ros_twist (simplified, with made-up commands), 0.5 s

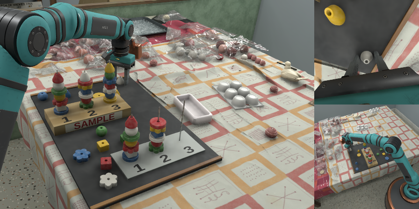R 623 678 21, 0 0 -100, -74 67 0, 44. Camera 337 -487 636, 31 80 -52, 94 -33 7

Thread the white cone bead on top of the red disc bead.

twist: {linear: {x: -0.001, y: -0.006, z: 0.031}, angular: {x: 0.00, y: 0.00, z: 0.00}}
gripper: {position: 0.023}
